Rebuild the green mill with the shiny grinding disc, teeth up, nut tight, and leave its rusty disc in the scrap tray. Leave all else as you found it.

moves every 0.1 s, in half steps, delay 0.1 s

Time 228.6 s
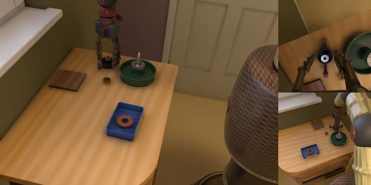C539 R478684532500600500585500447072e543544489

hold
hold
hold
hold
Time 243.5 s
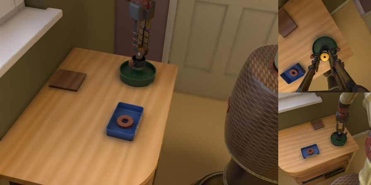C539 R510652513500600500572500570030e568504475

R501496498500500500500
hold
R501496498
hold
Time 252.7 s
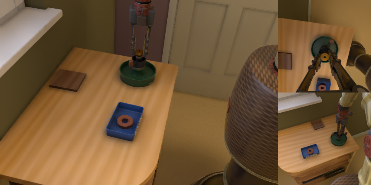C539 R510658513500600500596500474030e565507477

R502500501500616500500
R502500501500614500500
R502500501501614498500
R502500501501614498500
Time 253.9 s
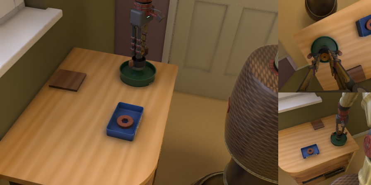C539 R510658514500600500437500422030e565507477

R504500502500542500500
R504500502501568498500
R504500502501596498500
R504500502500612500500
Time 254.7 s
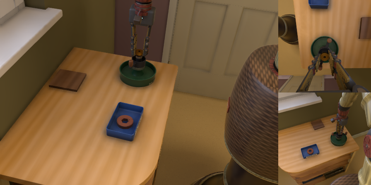C539 R510658513500600500408499540030e565507477

R503500499500616500500
R503500499498616499500
R503500499498614499500
R502500501498614499500
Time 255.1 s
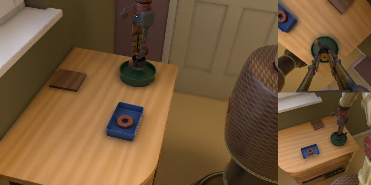C539 R510658513500600500467500594030e565507477

R502500501498610499500
R502500501498592499500
R502500501500566500511
R502500501500534500500
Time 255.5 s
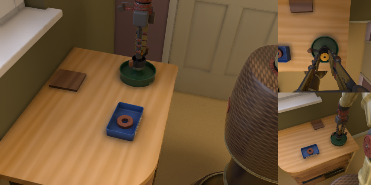C539 R510658513500600501531500595030e565507477

R502498501498506499500
R502498501498474499500
R503498499500446500500
R503498499500418500500
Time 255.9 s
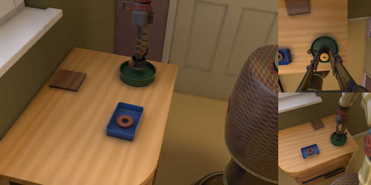C539 R510658514500600500517500599041e565507477

R502496496500398500500
R501496498499388502500
R501496498499384502500
R503496499500384500500
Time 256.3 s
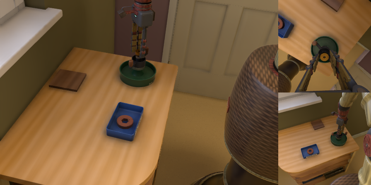C539 R510658514500600500443500582041e565507477

R503496499500386500500
R501496498500386500500
R501498498500384500500
R501498498500384500500
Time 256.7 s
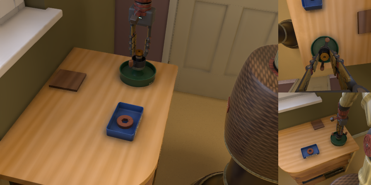C539 R510658514500600500401500512041e565507477

R503496499500386500500
R503496499499386502500
R503496499499386502500
R501498498500386500500
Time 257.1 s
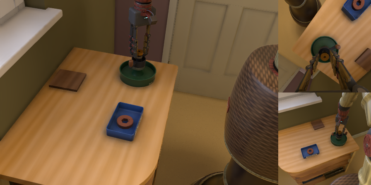C539 R510658514500600500424499435041e565507477

R501496498500384500500
R501496498500384500500
R503496499500386500500
R501498498500386500500
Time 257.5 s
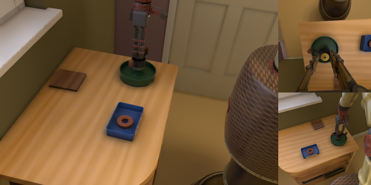C539 R510658514500600500497500400041e565507477

R501498498500384500500
R501496498500384500500
R503496499500386500500
R501496498499386502500
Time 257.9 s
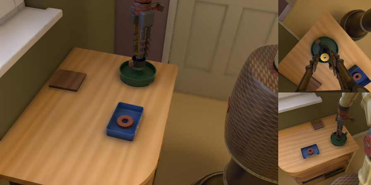C539 R510658514500600500572500430041e565507477

R501498498499386502500
R501498498500386500500
R503496499500384500500
R501496498500384500500
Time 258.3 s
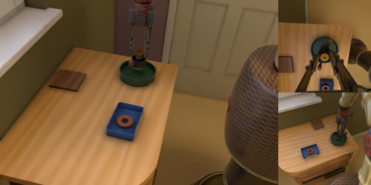C539 R510658514500600500600500506041e565507477

R504496497499390502482
R502498496499410502500
R503496499500434500500
R501496498500464500500
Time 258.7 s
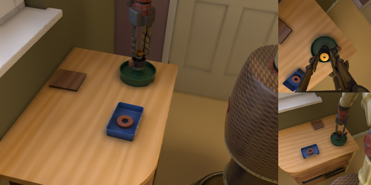C539 R510658514500600500575500566041e565507477

R501496498
hold
hold
hold
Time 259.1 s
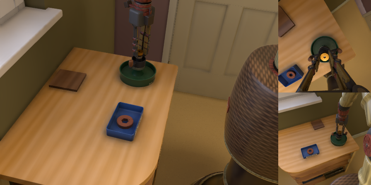C539 R510658513500600500571500570030e565507477

hold
R503498499500504500490
R503498499500510500500
R503498499502530501500
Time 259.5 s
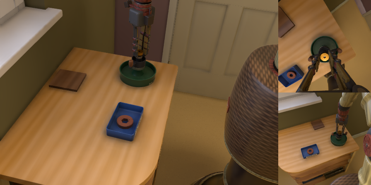C539 R510658513500600500574500568030e565507477

R503498499502554501500
R503498499500582500500
R503498499500602500500
R503498499501612498500
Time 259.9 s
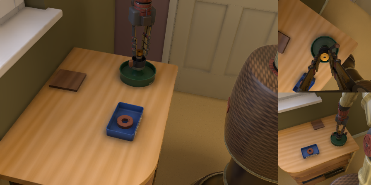C539 R510658513500600500598500520029e565507477

R503498499501614498500
R503498499501616498500
R503498499501614498500
R503498499501614498500
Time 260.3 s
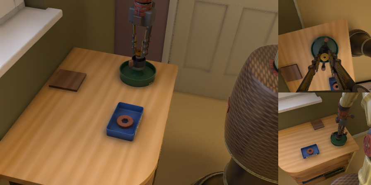C539 R510658513499600500581500441029e565507477

R503498499501614498500
R503498499501616498500
R503498499499616497500
R503498499499614497500
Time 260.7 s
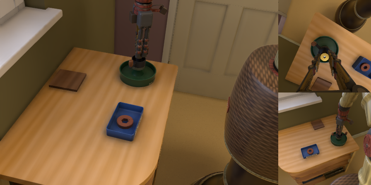C539 R510658513499600500511500401029e565507477

R503498499499614497500
R503498499499614497500
R503498499498610499500
R503498499498584499500
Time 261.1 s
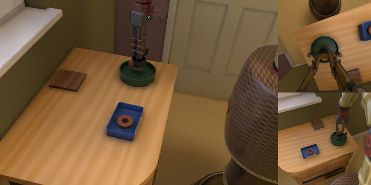C539 R510659513499600500435500424029e565507477

R503498499498556499500
R503498499498542499500
R503498499498538499500
R503498499498538499500
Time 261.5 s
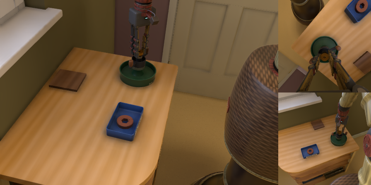C539 R510659513499600500412500452029e565507477

R503498499498542499500
R503498499498568499500
R503498499498596499500
R503498499498612499500
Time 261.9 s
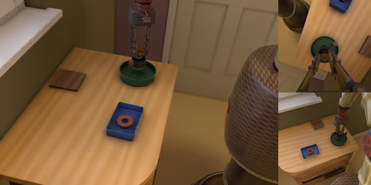C539 R510659513500600500400500498029e565507477

R503498499498614499500
R503498499500616500500
R503498499500616500500
R503498499500614500500
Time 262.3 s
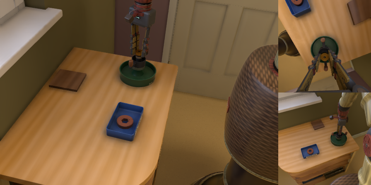C539 R510659513500600500432500573029e565507477

R503498499500614500500
R503498499500614500500
R503498499500612500500
R503498499500592500500
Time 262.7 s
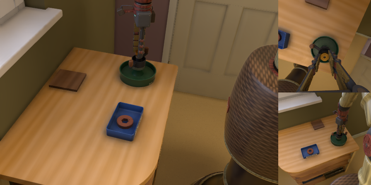C539 R510659513500600500506500600029e565507477

R503498499500564500511
R503498499500532500500
R503498499500504500500
R503498499500474500500
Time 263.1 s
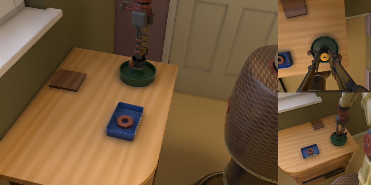C539 R510659513500600500534500594031e565507477

R502498501500446500500
R500496500500416500500
R501496498500396500500
R501496498500388500500
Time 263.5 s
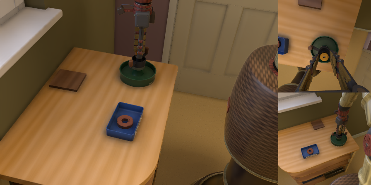C539 R510659514500600500480500598040e565507477

R501496498499386502500
R501496498499384502500
R503496499500384500500
R503496499500386500500
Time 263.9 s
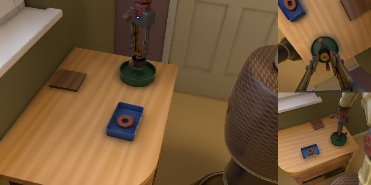C539 R510659514500600500414500551040e565507477

R501496498500386500500
R501496498500386500500
R501496498500384500500
R501498498500384500500
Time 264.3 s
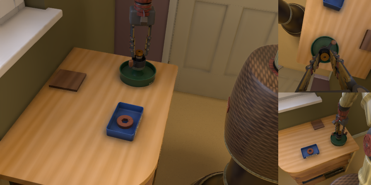C539 R510659514500600500404500471040e565507477

R501498498500386500500
R503498499500386500500
R503496499500386500500
R503496499500386500500
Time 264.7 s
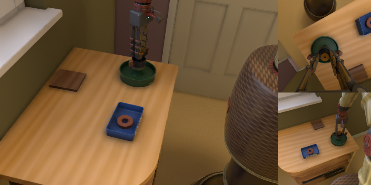C539 R510659514500600500456500410040e565507477

R501496498500384500500
R501496498500384500500
R501496498500386500500
R501496498500386500500
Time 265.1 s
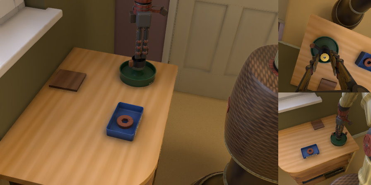C539 R510659514500600500537500407040e565507477

R501498498500384500500
R501498498500384500500
R503496499500386500500
R503496499500386500500
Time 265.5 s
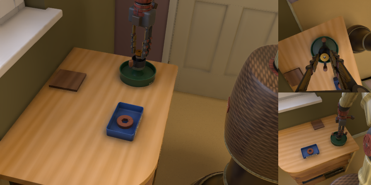C539 R510659514500600500594500465041e565507477

R501496498500386500500
R501498498498386499500
R501496498498388499482
R503496499499408502500
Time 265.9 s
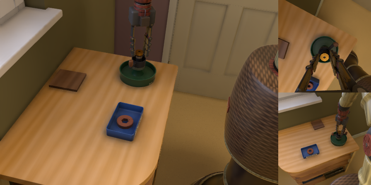C539 R510659514501600500589499545040e564507477

R501496498499434502500
R503498499500466500500
R501498498500488500500
R501496498
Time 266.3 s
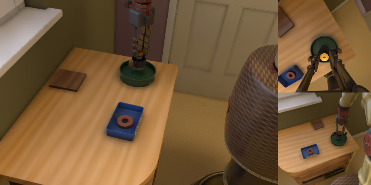C539 R510659513500600500571500570030e564507477

hold
hold
hold
R503496499500504500500
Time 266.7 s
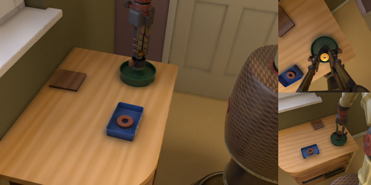C539 R510659513500600500571500570030e565507477

R503496499500510500500
R503496499500530500500
R503496499500554500500
R503496499500582500500
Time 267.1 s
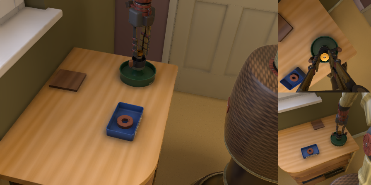C539 R510659513500600500585500553030e565507477

R503496499500602500500
R503496499501612498500
R503496499501614498500
R503496499501616498500
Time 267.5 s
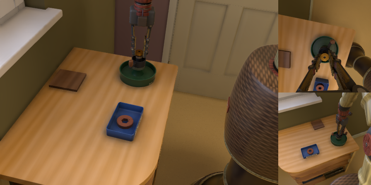C539 R510659513500600500598500479030e565507477

R503496499501616498500
R503496499501614498500
R503496499501614498500
R503496499501614498500
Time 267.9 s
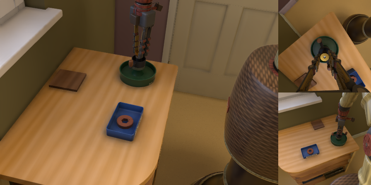C539 R510659513499600500550500413030e565507477

R503496499501614498500
R503496499499614497500
R503496499499610497500
R503496499499584497500
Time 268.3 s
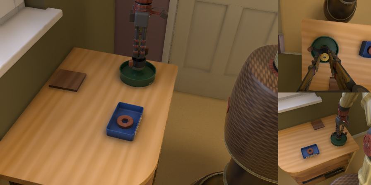C539 R510659513499600500471500404030e565507477

R503496499499556497500
R503496499499542497500
R503496499498540499500
R503496499498538499500
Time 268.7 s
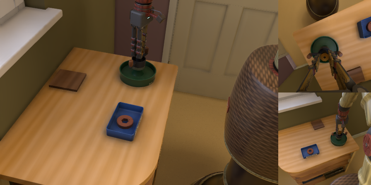C539 R510659513499600500439500421030e565507477

R503496499498542499500
R503496499498568499500
R503496499498596499500
R503496499498612499500
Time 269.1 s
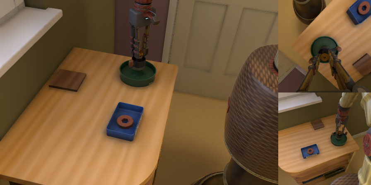C539 R510659513499600500409500458030e565507477

R503496499498614499500
R503496499498614499500
R503496499498616499500
R503496499498616499500
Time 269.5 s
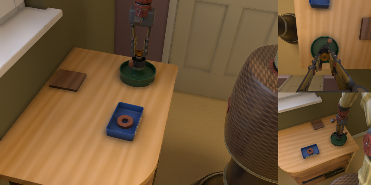C539 R510659513500600500408500539029e565507477

R503496499498614499500
R503496499500614500500
R503496499500616500500
R503496499500616500500
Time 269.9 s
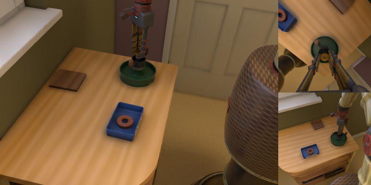C539 R510659513500600500466500594029e565507477

R503496499500610500500
R503496499500590500500
R503496499500566500511
R503496499500534500500
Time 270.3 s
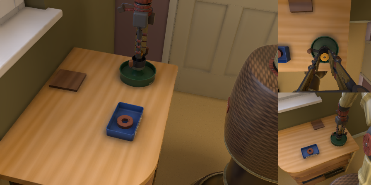C539 R510659513500600500531500595029e565507477

R503496499500504500500
R503496499500472500500
R503496499500446500500
R503496499500418500500
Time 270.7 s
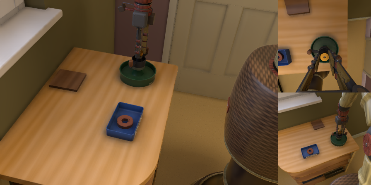C539 R511659513500600500517500599038e565507477

R500498500500396500500
R501498498500386500500
R501498498498386499500
R501496498500386500500
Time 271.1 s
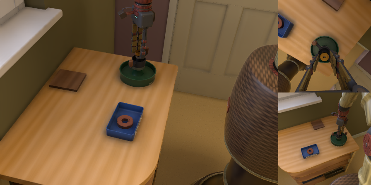C539 R510659514500600500443500582041e564507477

R501496498499386502500
R501496498499384502500
R503496499500384500500
R503496499500386500500
